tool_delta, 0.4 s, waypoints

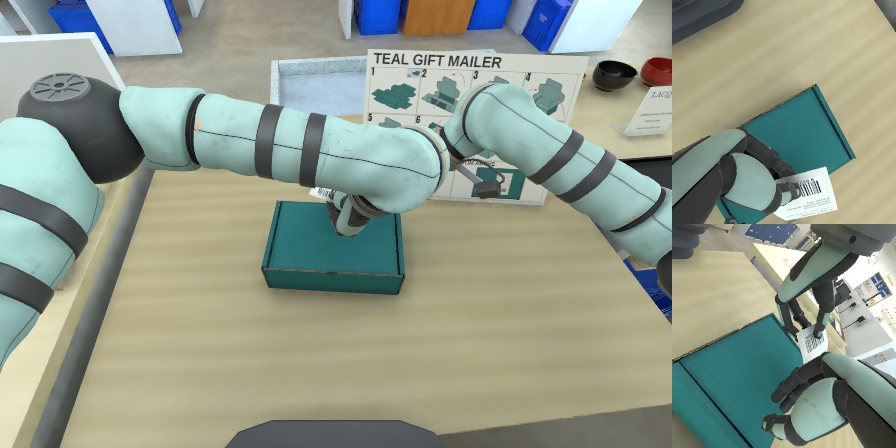R 100 410 351, 0 100 8, -100 0 2, 13, tips 13 27 105, 18 52 105, 3 52 106. L -4 371 330, -31 43 85, 2 -89 46, 0, tips 12 -35 104, 18 -43 105, 3 -47 107. Base. Head 0 45. Camera 548, 0 80 60, 100 0 0

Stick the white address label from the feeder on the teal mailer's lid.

R500500500500500500499t500500499i500500500m500500500 L482477485501498501500t501493497i499507497m500501499 B500500500
